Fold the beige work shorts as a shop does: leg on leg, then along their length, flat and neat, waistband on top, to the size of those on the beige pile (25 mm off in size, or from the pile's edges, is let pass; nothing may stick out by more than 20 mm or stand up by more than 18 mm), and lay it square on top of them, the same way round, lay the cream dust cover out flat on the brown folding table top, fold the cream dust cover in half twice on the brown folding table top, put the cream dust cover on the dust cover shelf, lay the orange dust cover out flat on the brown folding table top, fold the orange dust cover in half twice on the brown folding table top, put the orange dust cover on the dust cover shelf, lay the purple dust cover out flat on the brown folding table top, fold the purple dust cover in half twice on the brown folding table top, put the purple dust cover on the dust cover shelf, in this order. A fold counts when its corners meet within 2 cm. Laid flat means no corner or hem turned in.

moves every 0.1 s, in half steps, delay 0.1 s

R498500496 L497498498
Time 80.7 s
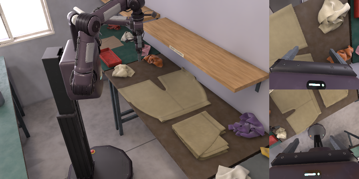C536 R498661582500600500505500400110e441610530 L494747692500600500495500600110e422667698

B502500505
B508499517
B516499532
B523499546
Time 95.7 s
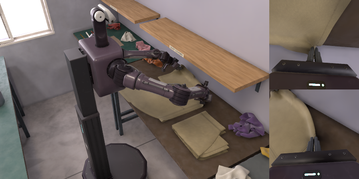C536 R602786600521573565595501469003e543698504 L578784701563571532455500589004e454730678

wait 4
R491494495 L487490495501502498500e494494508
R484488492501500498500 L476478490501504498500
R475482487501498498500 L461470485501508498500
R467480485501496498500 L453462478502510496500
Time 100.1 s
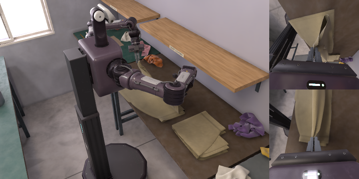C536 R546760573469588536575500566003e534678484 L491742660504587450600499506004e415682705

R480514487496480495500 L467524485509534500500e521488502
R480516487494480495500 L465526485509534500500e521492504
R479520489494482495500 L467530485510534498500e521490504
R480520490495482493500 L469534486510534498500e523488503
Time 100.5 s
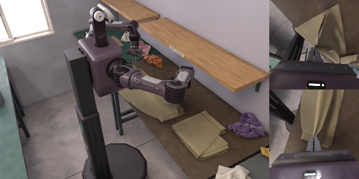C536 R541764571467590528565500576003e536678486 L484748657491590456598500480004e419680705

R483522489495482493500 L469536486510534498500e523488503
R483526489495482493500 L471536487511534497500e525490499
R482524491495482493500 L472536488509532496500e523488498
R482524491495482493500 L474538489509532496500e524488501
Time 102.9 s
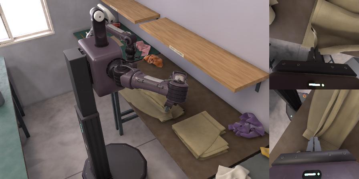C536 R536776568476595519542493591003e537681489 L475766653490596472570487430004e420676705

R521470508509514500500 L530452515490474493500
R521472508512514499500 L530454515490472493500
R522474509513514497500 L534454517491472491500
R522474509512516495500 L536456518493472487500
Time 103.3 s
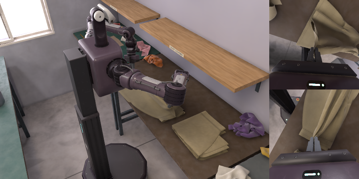C536 R541770570479593529551485585003e534680483 L483755657502593464582477447004e412676704

R523474507512516495500 L537458519497472485500
R522474509513516491500 L538458517498472486500
R524474510513516488500 L540460518499470484500
R527476509513516488500 L542464519500470482500
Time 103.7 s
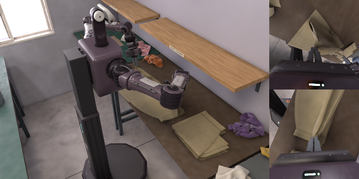C536 R546765573489591540560474576003e529680478 L492746661521591464588467467004e405677703

R529478510511518488500 L543468522502470483500
R530480511509518487500 L545472523503470486500
R531480514509516487500 L548476525503472486500
R535482515507516486500 L550480525503472486500
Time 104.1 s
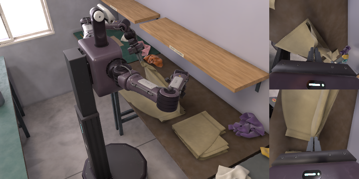C536 R553760576502588548566463565003e526681475 L502740666539588471589456486004e403678702

R539484515505516485500 L550482525505472487500
R540486518505516485500 L550484525505472487500e516490504
R538488517505514487500 L548486525505474487500e521488504
R529490513503510490500 L535490520505480491500e521492504
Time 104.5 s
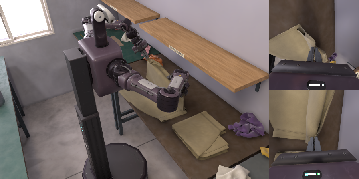C536 R562757580517585550569453556003e527681476 L514737671552584482585448503004e406676703

R519494507502508492500 L520494513503488495500e517494502
L509496505504494497500
L501498503
hold
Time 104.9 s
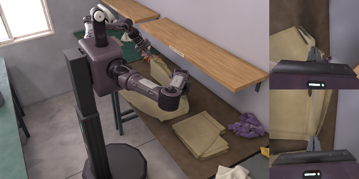C536 R564756581521584551569450553003e527681476 L517736673554583487584446507004e408675703

R500500496498500499500
hold
hold
R496504495497498501500 L490508497501502503500
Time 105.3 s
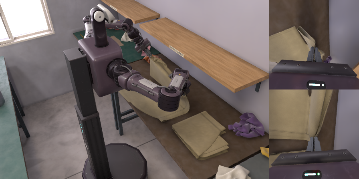C536 R564756581521584551569451553003e527681476 L517736673555583487584446507004e408675703

R490508493496496503500 L483516494500508504500
R483514489497494505500 L474526489499512506500
R478518486497490505500 L468532488500512509500
R476518486496490507500e502496501 L465536485499514511500
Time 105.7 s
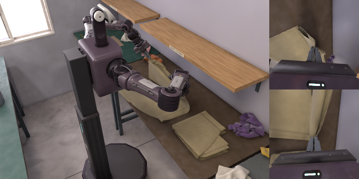C536 R561759580516585550567454557003e527681476 L513742671550585482586450501004e407676703

R476518486496490507500 L465536485497514510500
R478518486495488506500 L465534485497514510500
R476520486494488508500 L463536484499516511500
R476520486493488510500 L464534486499516511500
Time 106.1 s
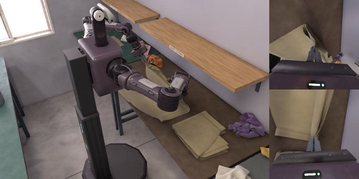C536 R557763577507587548565460564003e527681476 L506749667541588475590456492004e406677703

R476520486493488510500 L464532486497518510500
R476520486493488510500 L464530486497518510500
R476520486490490511500 L464532486498518513500
R476520486490490511500 L465532485499520511500
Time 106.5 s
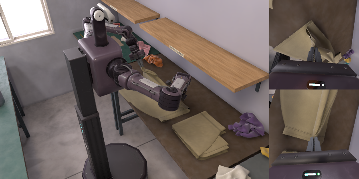C536 R552768574495590543562469572003e529681478 L498757664530590468591463480004e407678703

R478520486491488509500 L467532485500520509500
R477520488489486508500 L465532485501520512500
R478520486487488507500 L467532485503520513500
R478522486488488505500 L467534485503520511500
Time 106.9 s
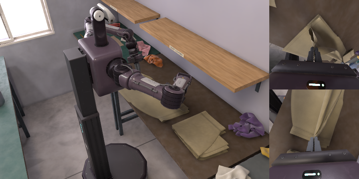C536 R547772572486592535557478579003e532682482 L491764661517592465589470466004e411678704

R480522487488486505500e522492527 L467532485504522509500
R479520489487486507500e524494532 L467532485505522512500e538498506
R479518489487488504500e522500531 L467532485505522512500e544492502
R478522486487488503500 L469532486506522510500
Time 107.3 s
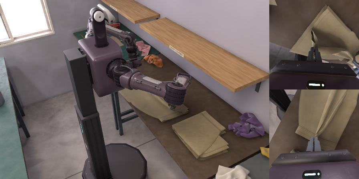C536 R542778569478594525549488586003e536681487 L485772658504594466584479451004e417678705

R480522487490488502500 L467534485509522509500
R478522486490488502500 L467534485509522509500
R480520487489488499500 L467532485509522509500
R480520487492488498500 L467532485509522509500
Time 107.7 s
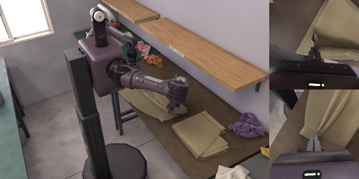C536 R538783567476596516541495591003e539682492 L478780655492596472576487436004e425679705

R478522486492488498500 L467532485509522509500
R478522486492490498500 L467530485512522508500
R480520487494490499500 L467530485512522508500
R485514490496492498500 L474522489508518506500e532520494
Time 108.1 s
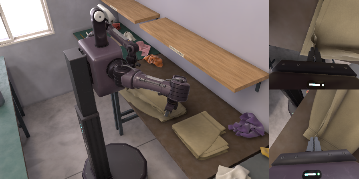C536 R533788565475596509533500594003e541684495 L471787651482596481564497424004e435681704

R490508493496496498500 L483514494505512503500e518522496
L490506497504504502500
R496500498
hold
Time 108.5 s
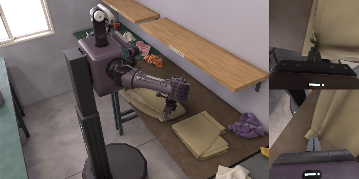C536 R532789564476597507532501595003e541684495 L469789650479597484561500420004e437684704

L497498501
hold
R499498497
R497502492 L490502497
R493508487500500500514 L484506496500500500514
R491506487500500500507 L485506499500500500506
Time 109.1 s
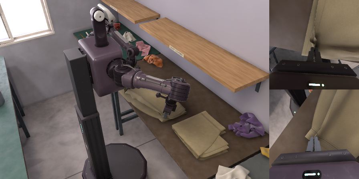C536 R531790563475597508532500595003e541684495 L468790650479597484560500420004e436684704

R495502488498500499515 L490502502502500501514
R497500492 L494500504
R497498496500500500510 L495498504500500500510
R498498495 L495498506
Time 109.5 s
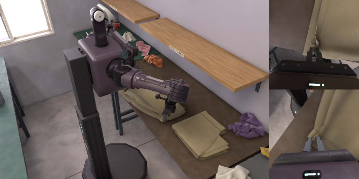C536 R531790561476597507531501595027e540684493 L466790651479597485560500420010e435685704

R496498491500500500507 L492498507500500500524
R491498482 L482498513
R489496474501500498507 L473496522500500500531
R487494469 L468494524
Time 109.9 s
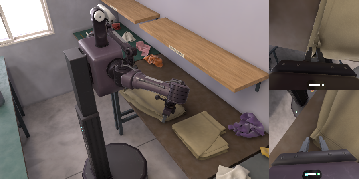C536 R530790558476597507531501595041e538684490 L463790654479597484560500420030e429684705

R488492467 L467492526e443504502
R493480474 L473480522
R496468482500500500505 L478468518500500500504
R496462487 L486462513
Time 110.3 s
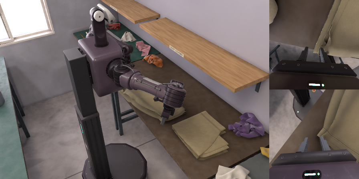C536 R528786552476597508532500595046e533683483 L457786659479597484560500420045e417683705

R497460485499502502500 L494458508500498500500
R499458484499508502500 L500458504500490500500
R499460484500514500505 L506458505502482501505
R498464486500520500500 L512460506500476500500
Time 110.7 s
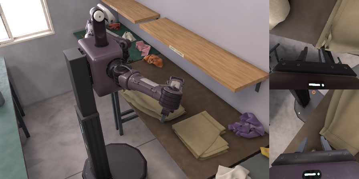C536 R528777549476597509537501593051e528681477 L457776661481597483566500425050e411681704

R497468487500524500505 L514464507499470502500
R497472487500528500500 L517466511499466502500
R501474489500528500500 L519470512500466500500
R500478491500528500500 L520474510500466500500
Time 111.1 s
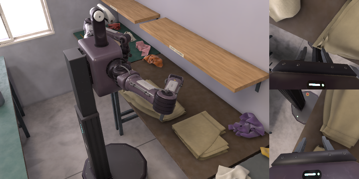C536 R528771546478597513553500585056e522681472 L460770663484597479581500441050e407681704

R501480494500526500500 L520476510500468500500
R500484496500520500500 L514482507500476500500
R500490496500514500500 L509488505500484500500
R499496497 L504494502
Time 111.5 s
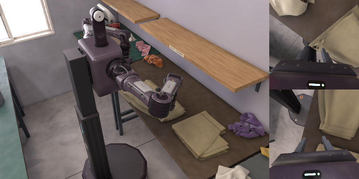C536 R528767545481597517568500573056e516681467 L465765665489596476592500460050e404680703

hold
hold
hold
L498498499
R498492499 L498492499e502490501
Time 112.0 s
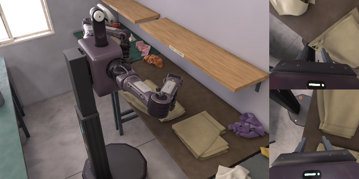C536 R528767545481597517568500573056e516681467 L465765665489596476592500461050e404680703

R498478499e504478502 L498478499e502476501
R498462499e504462502 L498462499e504462502
R498452499e502454501 L496452498e502456501
R498444499e502454501 L498444499e500454500
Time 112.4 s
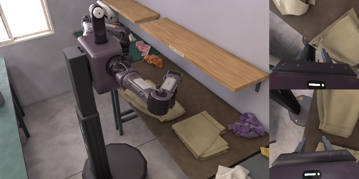C536 R528759545481597517568500573056e516674467 L465757665490597476592500461050e404673703

R498448499e502456501 L498448499e502456501
R496456498e504458502 L498456499e504458502
R498460499e504458502 L498460499e504458502
R498458499e504458502 L498458499e504458502
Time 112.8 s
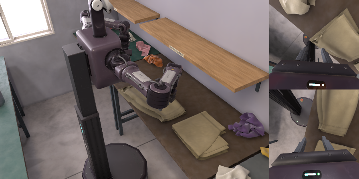C536 R528749545481597517568500573056e515665467 L465746665490597476592500461050e404663703

R498458499e504458502 L498460499e502458501
R496468498e505458503 L496468498e504458502
R498482499e507470504 L498482499e506470501
hold
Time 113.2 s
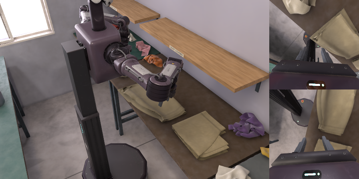C536 R528742545481597517568500573056e516656467 L465740665490597476592500461050e405655703

hold
hold
hold
hold
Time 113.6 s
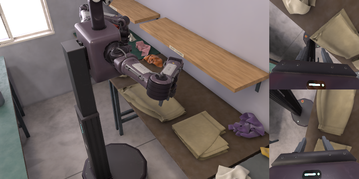C536 R528742545481597517568500573056e516656467 L465740665489596476592500461050e405655703

B499497500
B497488500
B495476500
B492465500
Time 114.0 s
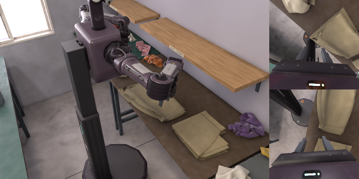C536 R529742541481597516568501573056e517657462 L466740661490596475592500461050e406655698

B490456500
B489449500
B488445501
B487443501
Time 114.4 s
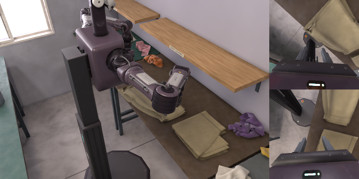C536 R535742518481597517568500573056e522657440 L472740638490597476592500461050e411655676

L496500503 B487444500
B488448500
B490454500
B492462500
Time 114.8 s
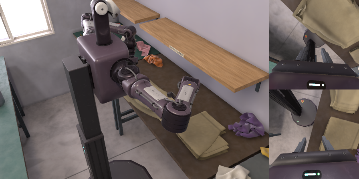C536 R541742494481597517568500573056e529656417 L477740614489597476592500461050e417655653

B494472500
B496483500
R495498506 B498493500
hold
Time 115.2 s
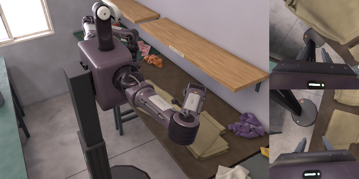C536 R543742486481597517568500573056e531656409 L480740606489597476592500461050e419655644

hold
hold
hold
R499500497 L501498494
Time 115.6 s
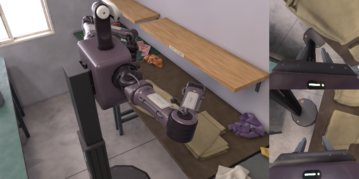C536 R543742487481597517568500573056e531657409 L479740607490596476592500461050e419655644

R495502504500508500500 L512502495501504498500
R492502516501516498500 L525506495501508498500
R491506527501524498500 L539508493501512498500
R492508534499530497500 L553512489502514496500
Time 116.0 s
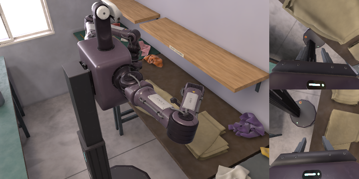C536 R542743490484597519576500565056e532656409 L485741605489597477590500456050e427654646

R488510537499532497500 L558514487504516497500
R488510537501534498500 L556514486504516497506
R488512537501534498500 L555514485505516496500
R485512537501534498500 L555514485505516496500
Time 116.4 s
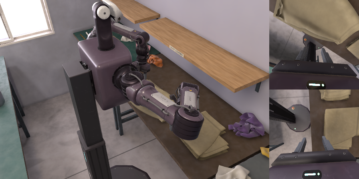C536 R540746499491597522590499543056e537656413 L498745602488598481583499445050e444653647

R486512540501534498500 L555516485502516496500
R488514541500534500500 L555516485502516496500e573494485
R489516544500534500500 L554518483505514496500e573494481
R490516542500534500500 L555518481506514496500e571502480
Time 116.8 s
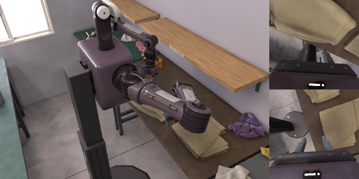C536 R538749508497597523598498518056e546657422 L511749599489598485576499435056e460652644

R490516542502534501500 L553518480504514497500
R489516544502534501500e542506558 L552520482504514497500
R488516546502534501500e540506567 L552522482506514496500
R490516546501534503500 L550522481506514496500
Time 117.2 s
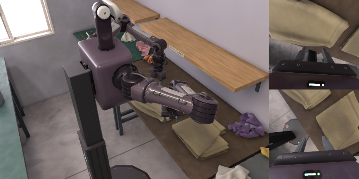C536 R536753518503597524600499492056e555659435 L523754595489599490568500427056e474654638

R491516545503534504500 L547518479505512496500
R489516544503534504500 L542516479506512496500
R488514541503534504500 L537514481506510496500
R489512539503534504500 L534514482506510496500
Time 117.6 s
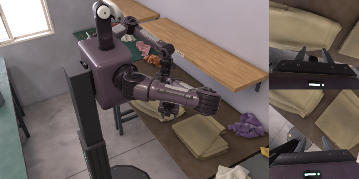C536 R534757528506597524594502466056e561663449 L533758590490599495562502421056e485656631

R490512537503534504500 L533512483506510496500
R492510538503534504500e511514553 L533510483506510496500
R494512538503532504500e508510556 L531512482507510499500
R494514538503532504500e504520549 L530512481507510499500
